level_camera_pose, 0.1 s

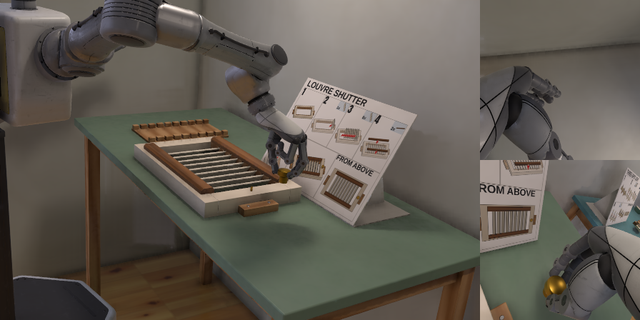R 139 451 1236, 1 100 0, 90 -1 -44, 23, tips 15 29 134, 27 67 136, 6 68 135, -11 45 61. L -400 278 2049, 81 -56 -19, -28 -8 -96, 104, tips 9 10 133, 25 -112 135, 6 -113 135, -11 -113 131. Base. Camera 577, 3 33 94, 100 -8 0
R535613559501600500590499456023t500500500i500500500m500500500r500500500 L400569762581444481472492404104t500500500i500500500m500500500r500500500 B500500500

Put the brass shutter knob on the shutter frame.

R525614568500600500596500471008t502522494i497488496m500491497r500500499
